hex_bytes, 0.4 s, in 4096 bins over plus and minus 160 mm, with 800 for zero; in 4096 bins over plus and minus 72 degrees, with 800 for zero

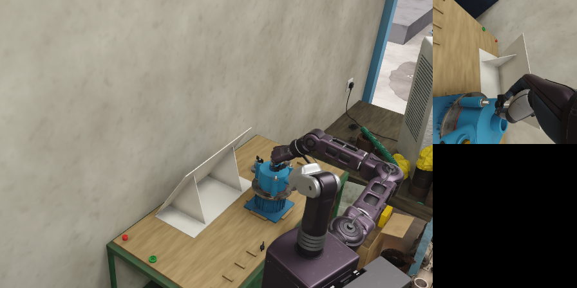R 266 991 1387, -2 90 43, -100 0 -5, 5, tips 13 26 104, 13 48 106, 6 38 53, -9 36 47, -18 35 43. Base. Camera 1238, 2 54 84, 100 -5 0

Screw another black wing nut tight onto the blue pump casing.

86781A85C7F2803807FFF800800800800800800800800800800800800800800800800800800
